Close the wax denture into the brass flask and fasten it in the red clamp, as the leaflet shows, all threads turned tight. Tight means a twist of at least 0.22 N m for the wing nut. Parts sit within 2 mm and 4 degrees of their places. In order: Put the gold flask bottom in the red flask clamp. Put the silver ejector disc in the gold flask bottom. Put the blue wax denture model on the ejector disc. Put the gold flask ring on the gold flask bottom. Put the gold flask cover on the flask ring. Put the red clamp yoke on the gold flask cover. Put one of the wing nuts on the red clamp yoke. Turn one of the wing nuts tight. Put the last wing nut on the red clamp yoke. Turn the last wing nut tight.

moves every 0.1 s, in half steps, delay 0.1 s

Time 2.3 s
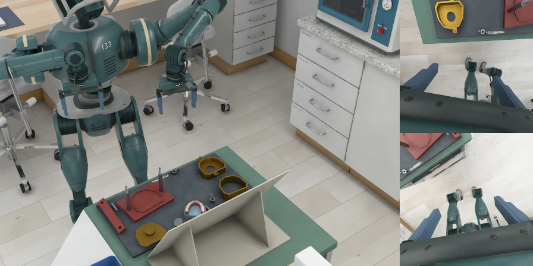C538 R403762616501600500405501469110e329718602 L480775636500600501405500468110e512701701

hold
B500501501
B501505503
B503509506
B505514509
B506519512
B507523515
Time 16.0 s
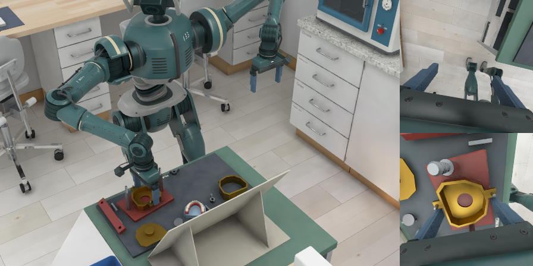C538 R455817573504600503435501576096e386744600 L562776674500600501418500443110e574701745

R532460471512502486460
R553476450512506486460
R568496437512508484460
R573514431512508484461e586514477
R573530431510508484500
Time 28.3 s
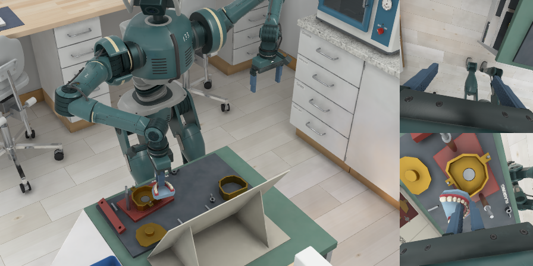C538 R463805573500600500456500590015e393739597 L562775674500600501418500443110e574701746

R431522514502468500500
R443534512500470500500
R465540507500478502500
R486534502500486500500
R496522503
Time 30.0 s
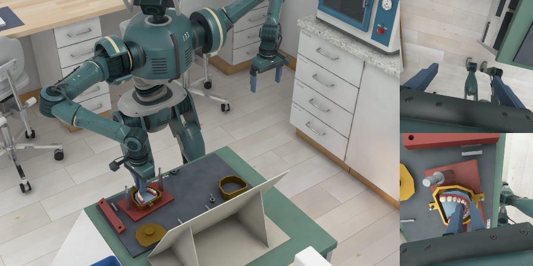C538 R451817575500600500433500574015e383743601 L562775674500600501418500443110e574701746

hold
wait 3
R500502500500500500510
R500502500500500500507
hold
hold
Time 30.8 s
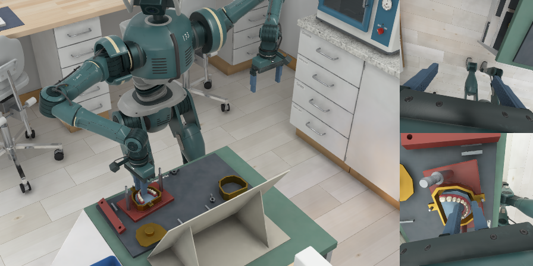C538 R451817575500600499433500574022e383743601 L562775674500600501418500443110e574701746

R500492500
R500476500
R506454501500500500540
R514430502500500500540
R531420504500502502540
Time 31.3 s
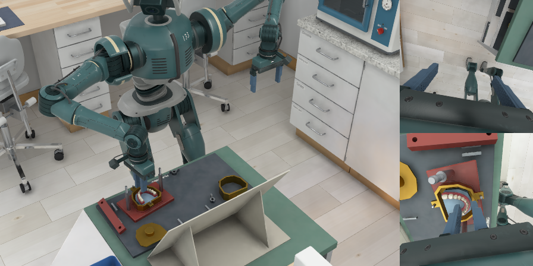C538 R451810575500600499433500574029e383740601 L562775674500600501418500443110e574701746

R552430509500506502540
R574444511500508500540e562468479
R589464513500508500540e577470476
R599484514500508500540
R603502515500508500500
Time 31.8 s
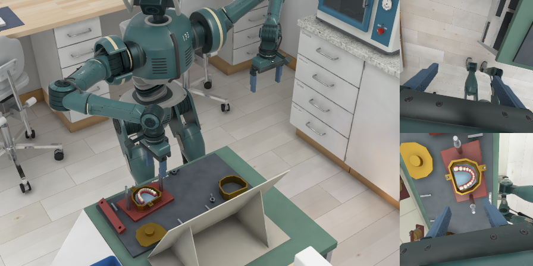C538 R470794578499600500437500578074e401733596 L562775674500600501418500443110e574701745

R603514515500508500500
R601522515500508498500
R599530516500508498500
R597536514498508498500
R595540514498508498500e599514512
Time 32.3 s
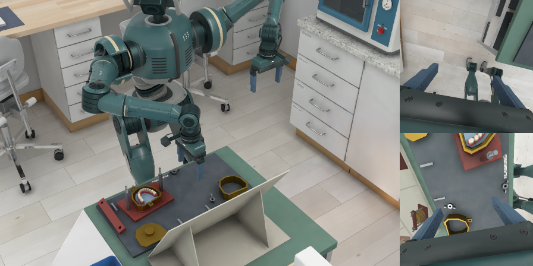C538 R498800582499600500444499583100e428736594 L562775674500600501418500443110e574701745

R595544514500508498500
R591548513500508498500
R585550512498508498500
R572544508498506500500
R551534505
